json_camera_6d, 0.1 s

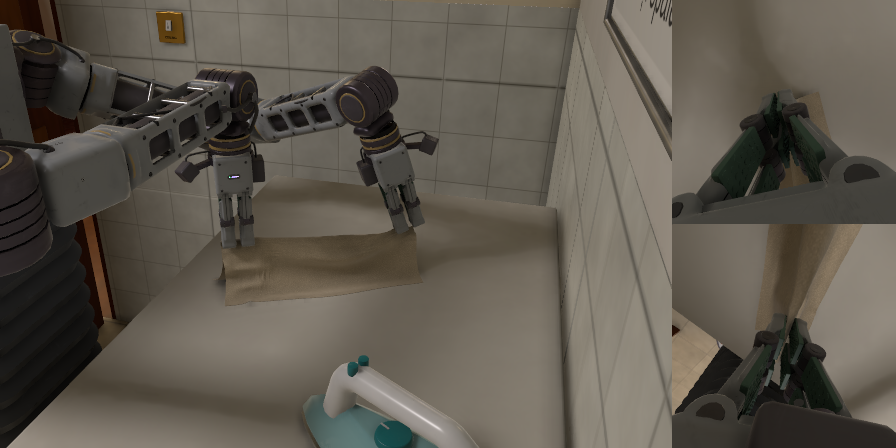R -160 17 1022, 0 89 45, 22 44 -87, 7. L 122 -9 1078, 32 81 50, 22 45 -87, 2. Camera 584, 0 -89 -46
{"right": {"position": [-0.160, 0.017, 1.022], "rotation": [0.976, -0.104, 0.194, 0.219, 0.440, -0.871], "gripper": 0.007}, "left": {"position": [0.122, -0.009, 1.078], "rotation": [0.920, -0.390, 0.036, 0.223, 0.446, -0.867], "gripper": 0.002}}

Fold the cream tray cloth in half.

{"right": {"position": [-0.160, -0.014, 1.014], "rotation": [0.976, -0.104, 0.193, 0.219, 0.457, -0.862], "gripper": 0.004}, "left": {"position": [0.121, -0.041, 1.070], "rotation": [0.922, -0.385, 0.034, 0.222, 0.456, -0.862], "gripper": 0.000}}
